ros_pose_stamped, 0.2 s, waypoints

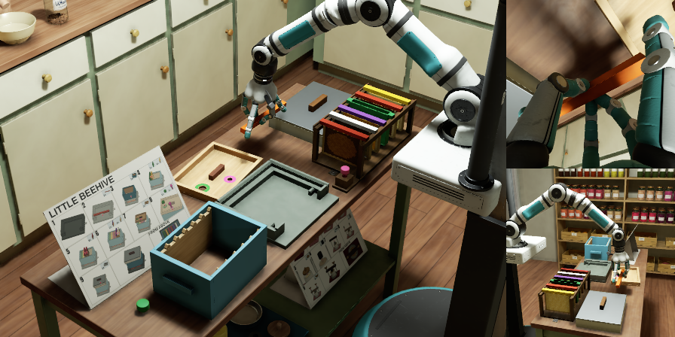R 709 77 102, 12 -1 -99, 99 0 12, 14, tips 0 -16 146, 94 -31 143, 7 13 145, -8 12 145, -97 -31 142. Base. Camera -604 1850 1488, 49 -65 -58, -80 -60 0
pose: {position: {x: 0.7091, y: 0.0775, z: 0.1022}, orientation: {x: 0.708, y: 0.704, z: 0.041, w: 0.045}}
gripper: {position: 0.0139}
thumb: {thumb_x: 0.0000, thumb_y: -0.0160, thumb_z: 0.1457}
index: {index_x: 0.0940, index_y: -0.0307, index_z: 0.1432}
middle: {middle_x: 0.0069, middle_y: 0.0126, middle_z: 0.1446}
ring: {ring_x: -0.0075, ring_y: 0.0124, ring_z: 0.1447}
little: {little_x: -0.0974, little_y: -0.0314, little_z: 0.1418}
base: {forward: 0.0000, left: 0.0000, turn_left: 0.000}

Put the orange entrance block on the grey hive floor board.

pose: {position: {x: 0.6662, y: 0.1132, z: 0.1019}, orientation: {x: 0.708, y: 0.704, z: 0.040, w: 0.042}}
gripper: {position: 0.0000}
thumb: {thumb_x: 0.0000, thumb_y: 0.0020, thumb_z: 0.1348}
index: {index_x: 0.0925, index_y: -0.0297, index_z: 0.1437}
middle: {middle_x: 0.0055, middle_y: -0.0002, middle_z: 0.1377}
ring: {ring_x: -0.0059, ring_y: -0.0010, ring_z: 0.1382}
little: {little_x: -0.1003, little_y: -0.0323, little_z: 0.1393}
